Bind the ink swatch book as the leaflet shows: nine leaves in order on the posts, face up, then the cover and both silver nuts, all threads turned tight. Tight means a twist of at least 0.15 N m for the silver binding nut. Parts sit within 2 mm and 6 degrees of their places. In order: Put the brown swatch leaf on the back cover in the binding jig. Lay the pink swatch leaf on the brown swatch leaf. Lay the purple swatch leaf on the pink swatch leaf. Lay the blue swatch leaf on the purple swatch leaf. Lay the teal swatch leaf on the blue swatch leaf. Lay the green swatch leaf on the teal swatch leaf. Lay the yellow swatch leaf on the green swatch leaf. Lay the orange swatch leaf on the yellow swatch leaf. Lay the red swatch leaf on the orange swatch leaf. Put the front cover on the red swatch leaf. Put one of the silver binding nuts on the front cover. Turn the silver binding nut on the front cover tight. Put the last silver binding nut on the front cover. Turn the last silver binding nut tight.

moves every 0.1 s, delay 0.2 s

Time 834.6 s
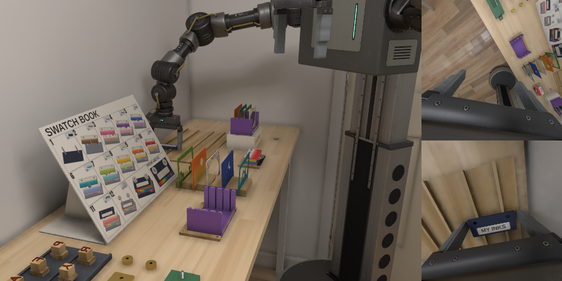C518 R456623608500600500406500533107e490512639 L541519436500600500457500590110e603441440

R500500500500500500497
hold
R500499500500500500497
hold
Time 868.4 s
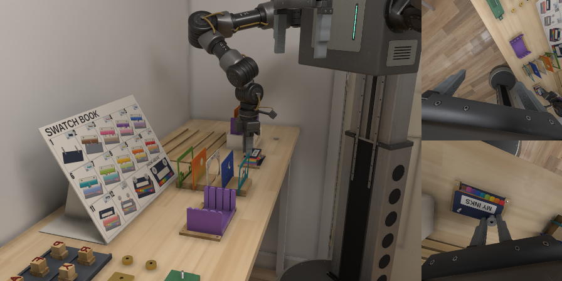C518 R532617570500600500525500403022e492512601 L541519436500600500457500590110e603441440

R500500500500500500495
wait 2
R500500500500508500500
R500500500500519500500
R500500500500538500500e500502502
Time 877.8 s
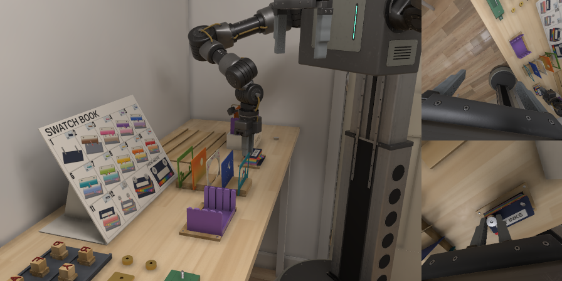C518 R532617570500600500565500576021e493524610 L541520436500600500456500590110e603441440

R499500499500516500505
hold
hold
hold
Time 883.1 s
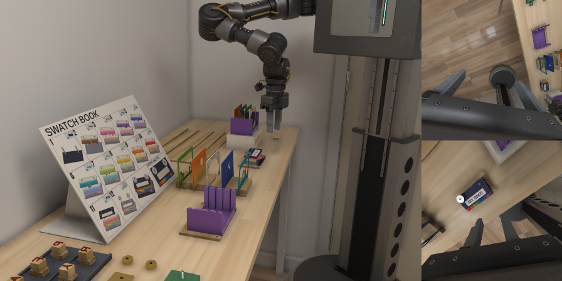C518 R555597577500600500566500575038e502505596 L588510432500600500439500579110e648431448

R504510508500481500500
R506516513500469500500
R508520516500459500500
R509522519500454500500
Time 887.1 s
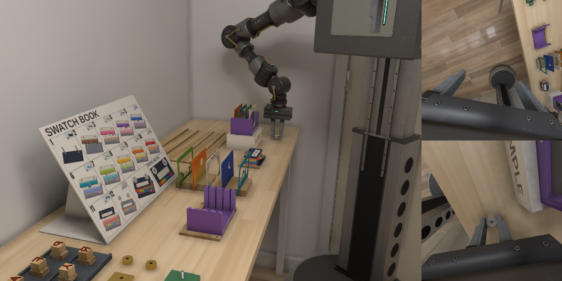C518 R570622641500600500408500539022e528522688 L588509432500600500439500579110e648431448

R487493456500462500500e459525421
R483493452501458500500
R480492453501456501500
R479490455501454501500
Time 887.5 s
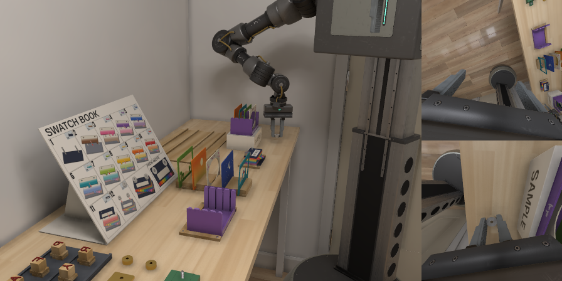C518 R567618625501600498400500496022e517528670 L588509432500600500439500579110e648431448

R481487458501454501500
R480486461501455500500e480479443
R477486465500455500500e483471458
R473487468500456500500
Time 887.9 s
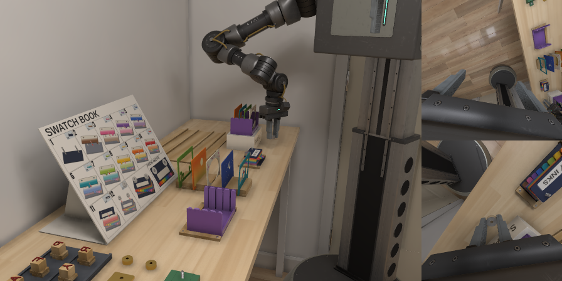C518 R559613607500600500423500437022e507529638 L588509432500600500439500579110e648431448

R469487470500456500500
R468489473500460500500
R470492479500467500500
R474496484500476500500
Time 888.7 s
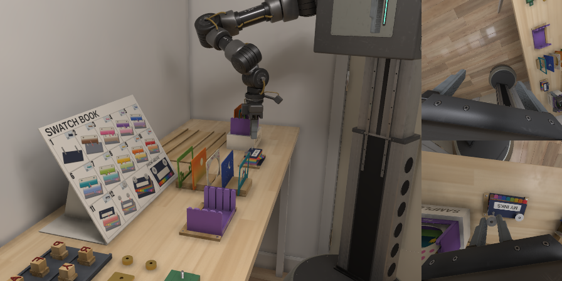C518 R538607587500600500503500400022e499513627 L588509432500600500439500579110e648431448

hold
hold
R500500500
R501503500
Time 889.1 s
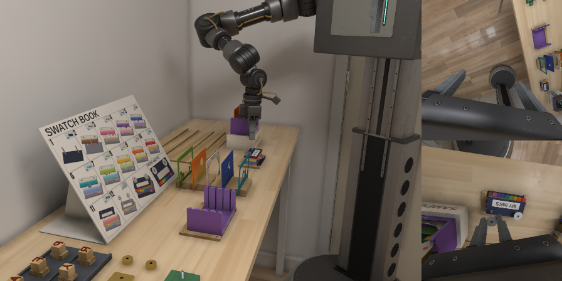C518 R537607587500600500504500400022e499513628 L588509432500600500439500579110e648431448

R503509500
R504514500
R502516500
R500513500
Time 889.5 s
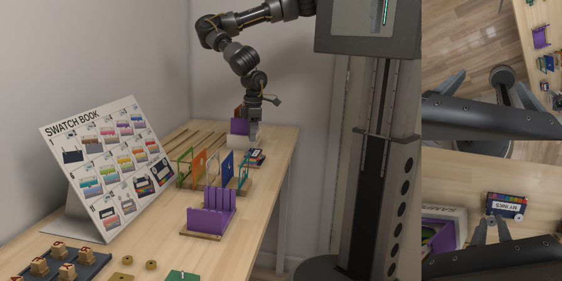C518 R538609586500600500504500400022e500514628 L588509432500600500439500579110e648431448

hold
hold
R500500500
hold
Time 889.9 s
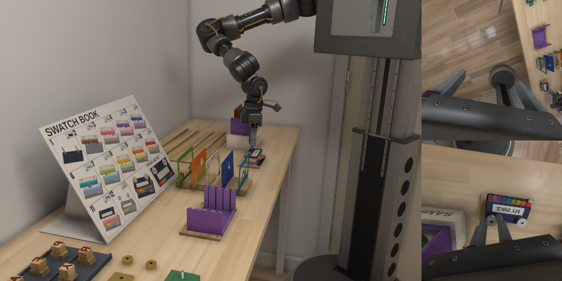C518 R538614586500600500504500400022e501518628 L588509432500600500439500579110e648431448

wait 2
R501501500
R501503500
R500504500
R500505500
R500506500
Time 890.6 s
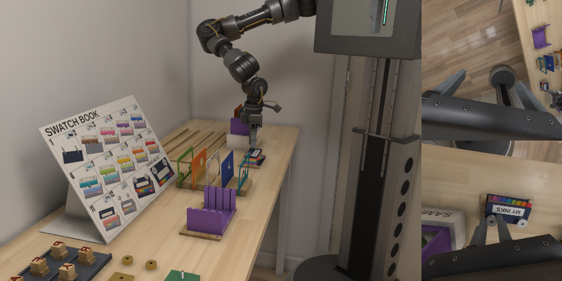C518 R538615586500600500504500400022e501518628 L588509432500600500439500579110e648431448

R500505500
hold
hold
hold
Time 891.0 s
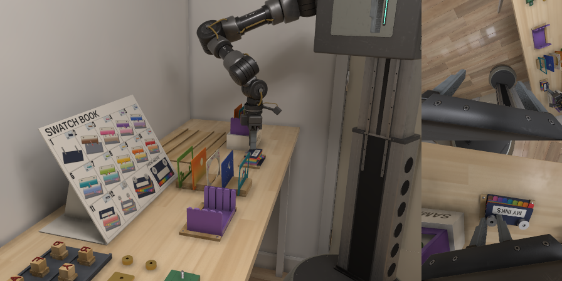C518 R538616586500600500504500400022e501520628 L589509432500600500439500579110e648431448

R500501500500508500500
R500501500500519500500
R500501500500536500500e500501500
R500501500500550500500
R500501500500558500500
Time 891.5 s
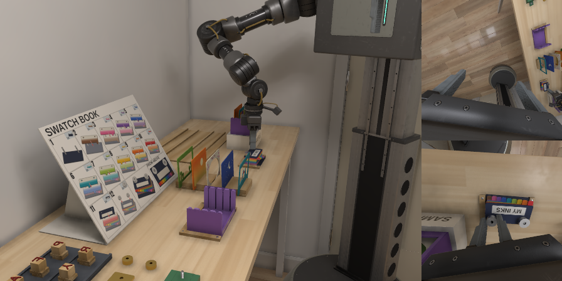C518 R538616586500600500492500400022e502520628 L588509432500600500439500579110e648431448

R500501500500560500500
R500501500500560500500
R500501500500561500500
R500501500500560500500
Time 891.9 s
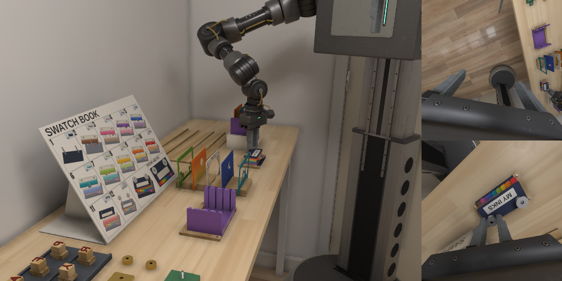C518 R538616586500600500427500432022e502521629 L588509432500600500439500579110e648431448

R500501500500560500500e502503502
R500501500500560500500
R500501500500560500500
R500501500500560500500
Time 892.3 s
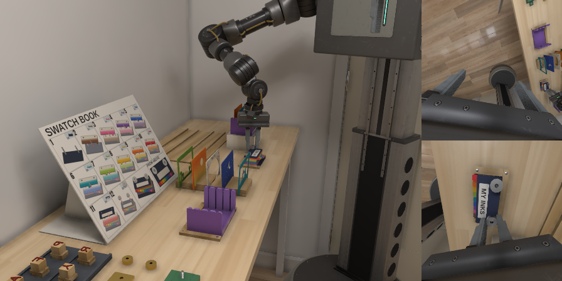C518 R538616586500600500400500510022e503523631 L588509432500600500439500579110e648431448

R500501500500560500500
R500501500500560500500e502504502
R500501500500560500500
R500501500500561500500
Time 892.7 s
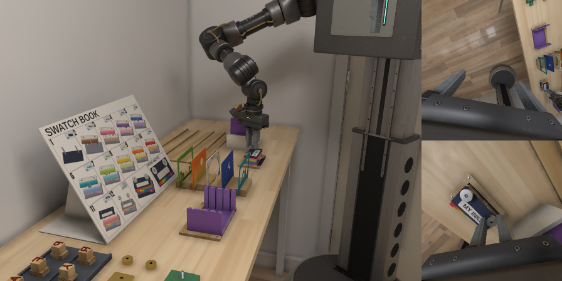C518 R538616586500600500441500580022e504525632 L588509432500600500439500579110e648431448

R500501500500560500500e500499498
R500501500500560500500e497495496
R500501500500557500500
R500501500500537500500
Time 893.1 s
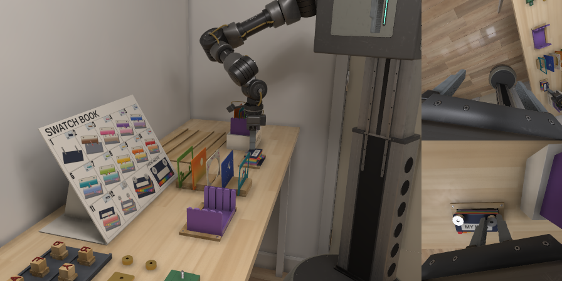C518 R538616586500600500510500599022e504526633 L588509432500600500439500579110e648431448

R500501500500515500510
R500501500500503500508
hold
hold
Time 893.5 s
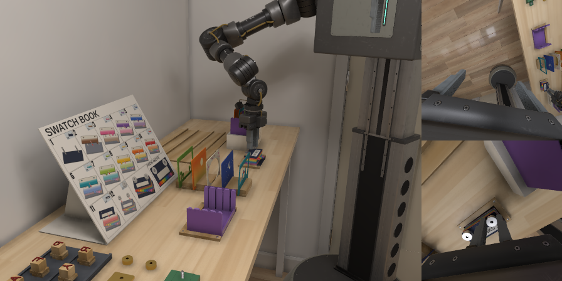C518 R538616586500600500568500574022e504526633 L588509432500600500439500579110e648431448

R500500500500496500500
R500499500500476500500
R500499500500453500500
R500499500500441500500e497493495
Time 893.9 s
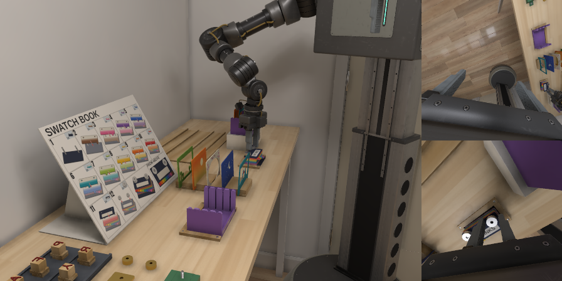C518 R538617586500600500567500575030e504526633 L588509432500600500439500579110e648431449

R500500500500439500500
R500499500500438500500
R500500500500438500500
R500500500500438500500
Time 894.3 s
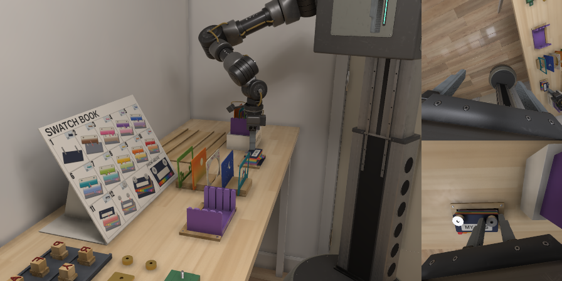C518 R538616586500600500500500600030e503524631 L588509432500600500439500579110e648431448

R500500500500438500500e497494495
R500500500500438500500
R500499500500438499500
R501500500500439499500
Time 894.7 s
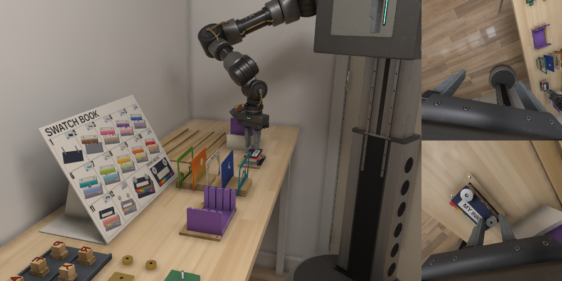C518 R538616586500600500423500564030e503522630 L588509432500600500439500579110e648431448

R500500500500438500500
R500500501500437500500e497494495
R500499500500438500500
R500500500500438500500
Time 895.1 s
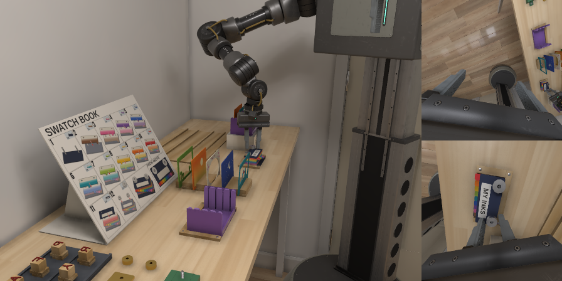C518 R538616586500600500400500493030e502521628 L588509432500600500439500579110e648431448

R500500500500439499500
R500500500500441499500e498494496
R500500500499446500495
R500500500500464500500
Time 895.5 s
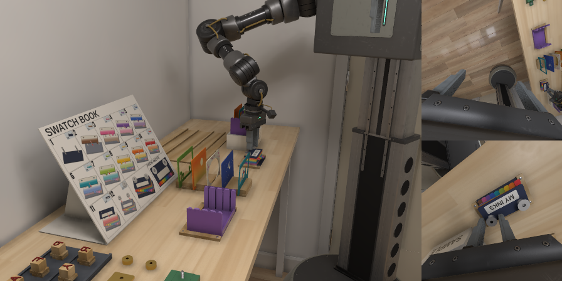C518 R538616586500600500450500413030e501519627 L588509432500600500439500579110e648431448

R501500500500482500500
R500500500500493500495
R500500501500498500495
R500500500500500500495
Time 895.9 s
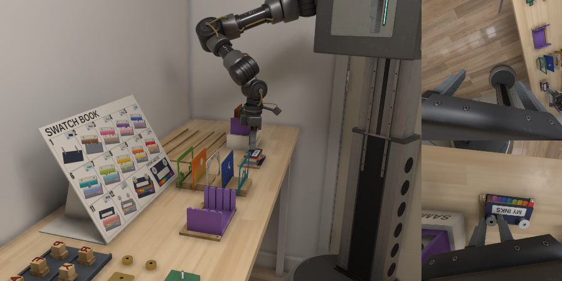C518 R538616586500600500502500400025e500517625 L588509432500600500439500579110e648431448

hold
R500500500500500500495
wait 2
R500500500500509500500
R500500500500519500500
R500500500500536500500
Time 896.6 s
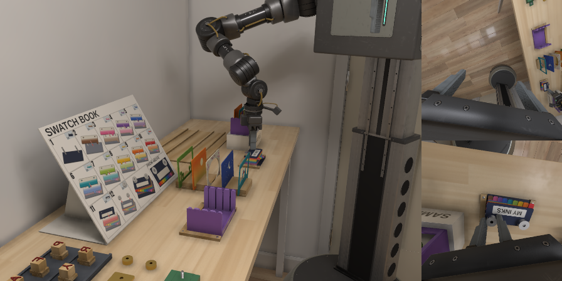C518 R538616586500600500504500400022e500517626 L588509432500600500439500579110e648431448

R500500500500550500500e501502502
R500500500500558500500
R500500500500559500500
R500500500500560500500
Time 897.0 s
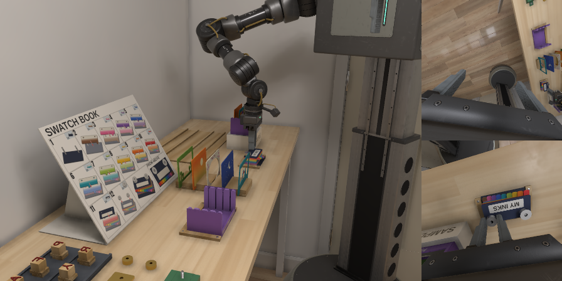C518 R538616586500600500459500409022e501518627 L588509432500600500439500579110e648431448

R500500500500560500500
R500500500500559500500e501503502
R500500500500559500500
R500500500500560500500
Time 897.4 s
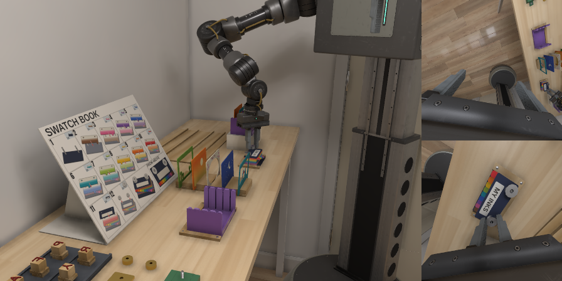C518 R538616586500600500405500469022e502520629 L588509432500600500439500579110e648431448

R500500500500559500500
R500500500500560500500
R500500500501559500500
R500500500501560500500e502503500
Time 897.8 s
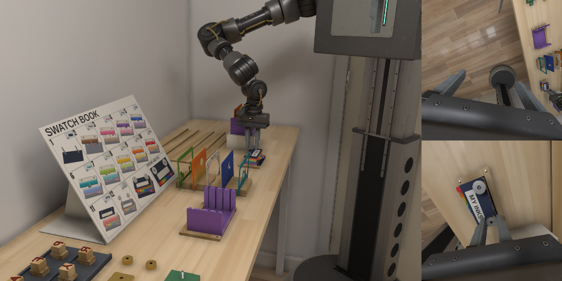C518 R538616586500600500414500550022e502522630 L588509432500600500439500579110e648431449

R500500500500560500500
R500500500500560501500
R501500500500560500500
R501500500500560500500e501502500
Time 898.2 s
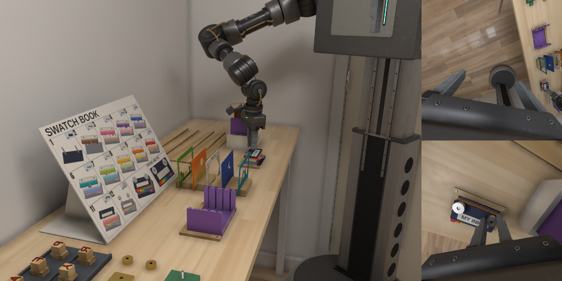C518 R538616586500600500479500598022e503524631 L588509432500600500439500579110e648431448

R500500500500556500500
R500500500501536500500
R500500500500515500510
R500500500500502500508
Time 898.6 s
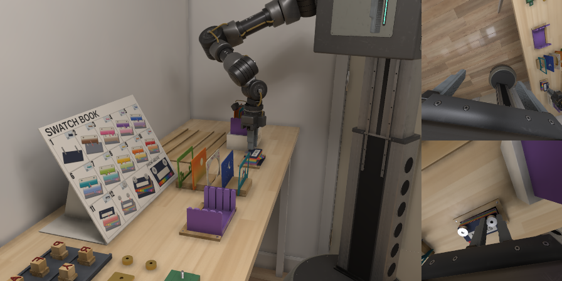C518 R538616586500600500558500582022e504525632 L588509432500600500439500579110e648431448

hold
hold
R500500500500496500500
R500500500500476500500
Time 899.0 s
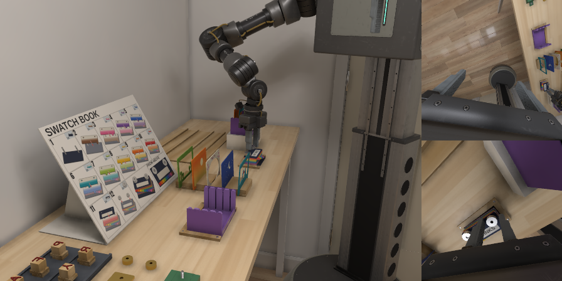C518 R538616586500600500568500574030e504525632 L588509432500600500439500579110e648431448

R500500500500454500500
R500499500500441500500
R500499500500438500500
R500500500500438500500e497494496
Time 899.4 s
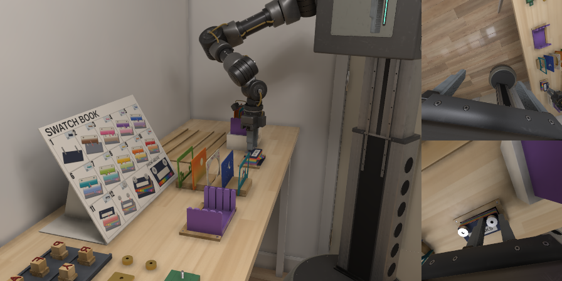C518 R538617586500600500541500591030e504525632 L588509432500600500439500579110e648431448

R501500500500439500500
R501500500500438500500
R500500500500438499500
R500500500500438499500
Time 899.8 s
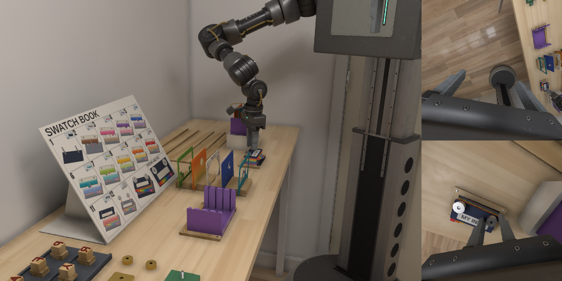C518 R538616586500600500457500590030e503523630 L588509432500600500439500579110e648431448

R500500500500438500500e496493495
R500500500499438500500
R500499500500438500500
R500500501500439500500
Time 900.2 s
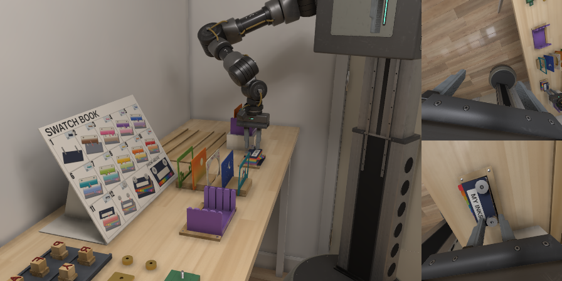C518 R538617586500600500403500525030e502521629 L588509432500600500439500579110e648431448

R500500500500438500500
R500500500500438499500e497493496
R500499500500439499500
R500500500500441500500
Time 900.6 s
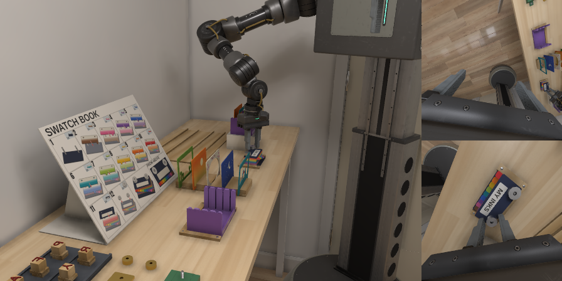C518 R538617586500600500419500442030e501520628 L588509432500600500439500579110e648431448

R500500500500447500495
R500500500500463500500
R500500500500481500495
R501500500500494500495
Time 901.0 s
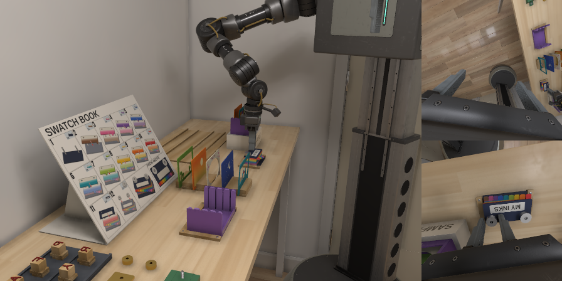C518 R538616586500600500487500401028e501517626 L588509432500600500439500579110e648431448

R500500500500498500495
hold
R500500500500500500495
hold
